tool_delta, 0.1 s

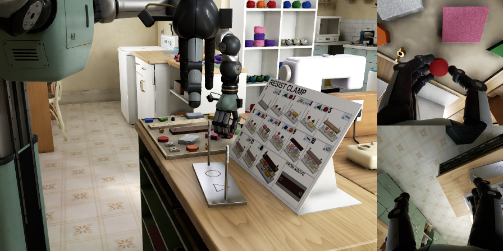R 13 119 624, 0 100 0, 5 0 100, 126, tips 0 -75 145, 23 74 147, 0 74 147, -23 74 147. L 144 408 1288, -1 100 -2, 68 2 73, 37, tips 0 26 144, 23 -20 146, 0 -29 147, -23 -20 146. Base. Camera 461, 0 28 96, 100 0 0

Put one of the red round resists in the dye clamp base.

R501500500t500500500i500500500m500500500r500500500 L490481453500500502485t500492498m500511498r500500500 B500500500
